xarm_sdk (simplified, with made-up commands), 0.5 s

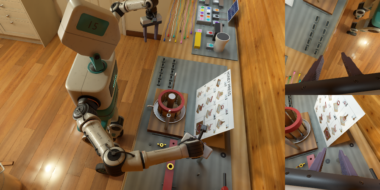R 617 -272 235, 31 48 -82, 83 -56 -1, 44. L 321 410 319, 0 0 -100, -90 -43 0, 62. Base. Camera 365 -685 1178, -5 58 -81, 100 9 0
right.set_servo_cartesian([617.0, -272.4, 235.5, -179.2, -34.7, 55.8])
right.set_gripper_position(291)
left.set_servo_cartesian([320.6, 410.2, 319.2, -179.8, -0.1, -64.6])
left.set_gripper_position(412)
base.move(0.0, 0.0, 0.0)

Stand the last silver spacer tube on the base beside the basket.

right.set_servo_cartesian([663.1, -295.9, 213.0, -180.2, -35.1, 55.9])
left.set_servo_cartesian([320.6, 410.2, 319.1, -179.9, -0.1, -64.6])
